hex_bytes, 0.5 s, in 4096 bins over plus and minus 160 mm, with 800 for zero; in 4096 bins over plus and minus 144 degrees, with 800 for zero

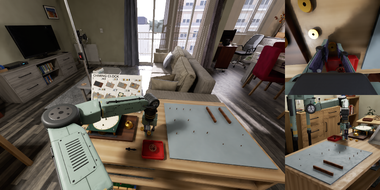R 42 575 429, 0 100 -1, 98 0 -19, 24. Base. Camera 606, 0 56 83, 100 0 0

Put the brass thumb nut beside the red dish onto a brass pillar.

74551D4737FD80656DE0E800800800
